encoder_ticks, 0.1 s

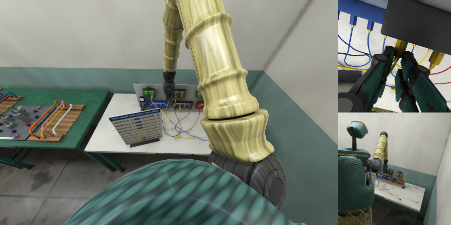R joints 133 11 -15 108 8 -24 11, 684 -425 250, 2 -1 -100, -58 -82 0, 14. Torso joints 828. Base. Head -34 49. Camera 113 -43 873, 54 -36 -76, -56 -83 0
3567,2172,1882,3274,2135,1779,2168,14,828,0,0,2048,1663,2610

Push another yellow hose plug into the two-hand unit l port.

3561,2173,1880,3261,2134,1782,2168,0,828,0,0,2048,1664,2610
